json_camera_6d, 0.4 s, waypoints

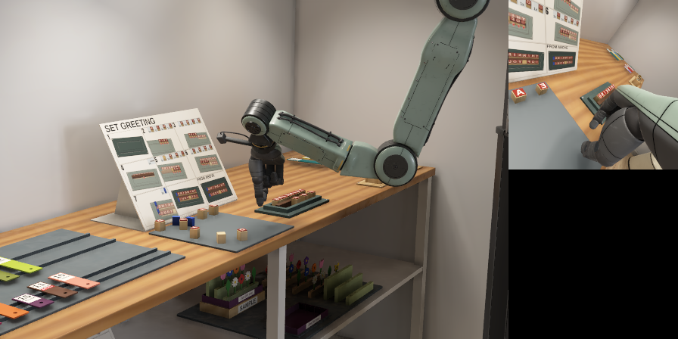R 21 72 2075, 0 98 21, 23 -21 95, 14, tips 19 33 149, 21 80 150, 8 52 90, -13 49 79. Base. Camera 1419, 1 -98 -20
{"arm": {"position": [0.021, 0.072, 2.075], "rotation": [-0.973, -0.052, 0.226, 0.232, -0.207, 0.950], "gripper": 0.014, "thumb": [0.019, 0.033, 0.149], "index": [0.021, 0.080, 0.150], "middle": [0.008, 0.052, 0.090], "ring": [-0.013, 0.049, 0.079]}, "base": [0.000, 0.000, 0.000]}

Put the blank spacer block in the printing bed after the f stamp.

{"arm": {"position": [-0.057, 0.113, 1.938], "rotation": [-0.998, 0.003, -0.066, -0.065, -0.200, 0.978], "gripper": 0.013, "thumb": [0.019, 0.032, 0.149], "index": [0.021, 0.079, 0.150], "middle": [0.008, 0.052, 0.090], "ring": [-0.013, 0.049, 0.079]}, "base": [0.000, 0.000, 0.000]}
